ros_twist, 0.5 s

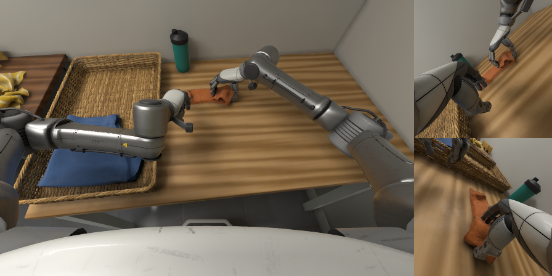R 683 -70 801, 3 7 -100, 40 92 7, 71, tips 11 7 134, 25 93 135, 7 94 135, -11 95 132. L 535 83 862, 25 -5 -97, -95 19 -26, 38, tips 14 -23 134, 25 -77 135, 7 -78 135, -11 -78 132. Base. Head 0 58. Camera 124 0 1361, 53 0 -85, 0 -100 0

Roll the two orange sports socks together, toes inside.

right_twist: {linear: {x: -0.005, y: -0.012, z: -0.001}, angular: {x: 0.02, y: 0.00, z: -0.02}}
right_gripper: {position: 0.039}
right_thumb: {thumb_x: 0.004, thumb_y: 0.027, thumb_z: 0.000}
right_index: {index_x: 0.000, index_y: -0.021, index_z: 0.000}
right_middle: {middle_x: 0.000, middle_y: -0.023, middle_z: 0.000}
right_ring: {ring_x: 0.000, ring_y: -0.027, ring_z: 0.000}
left_twist: {linear: {x: 0.000, y: 0.000, z: 0.000}, angular: {x: 0.00, y: 0.00, z: 0.00}}
left_gripper: {position: 0.038}
left_thumb: {thumb_x: 0.000, thumb_y: 0.000, thumb_z: 0.000}
left_index: {index_x: 0.000, index_y: 0.000, index_z: 0.000}
left_middle: {middle_x: 0.000, middle_y: 0.000, middle_z: 0.000}
left_ring: {ring_x: 0.000, ring_y: 0.000, ring_z: 0.000}
cmd_vel: {linear: {x: 0.000, y: 0.000}, angular: {z: 0.000}}
head: {pan: 0.00, tilt: 0.00}
